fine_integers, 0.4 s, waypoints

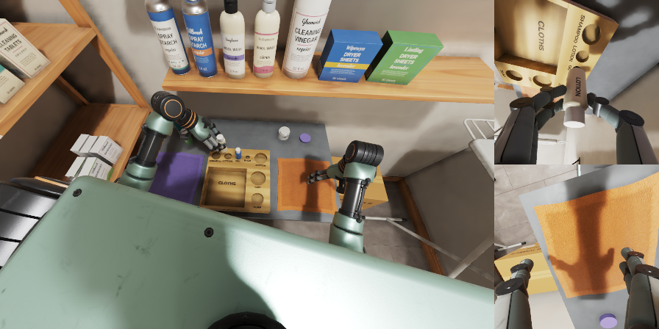R 432 -237 92, 0 0 -100, 0 100 0, 126, tips 0 -75 146, 12 74 147, -12 74 147. L 452 218 194, 22 -45 -86, 89 45 0, 26, tips 0 22 145, 12 -22 146, -12 -21 146. Base. Camera 114 18 728, 44 12 -89, 26 -97 0
43223,-23713,9187,-2,-31400,26,12610,0,-7491,14558,1151,7366,14673,-1151,7366,14673,45232,21789,19381,13964,22746,-3809,2628,0,2160,14511,1151,-2230,14628,-1152,-2126,14628,0,0,0

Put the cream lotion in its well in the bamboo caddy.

43233,-23750,9170,-2,-31390,29,12610,0,-7487,14560,1151,7360,14675,-1152,7360,14675,46980,21216,12951,13960,22763,-3754,1176,0,1130,14101,1152,-1333,14356,-1151,-1244,14358,1,0,1
